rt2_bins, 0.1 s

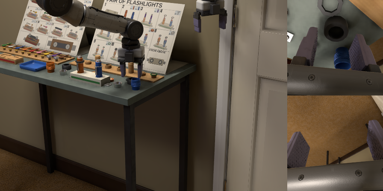R 103 -250 207, 0 -3 -100, 4 -100 3, 94. L 144 55 43, 0 0 -100, -47 -88 0, 53. Base. Camera -1505 541 609, 89 -29 -36, -31 -95 -1

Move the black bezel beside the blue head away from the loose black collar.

0 128 128 128 128 128 128 0 128 128 123 128 128 128 112 128 128 128
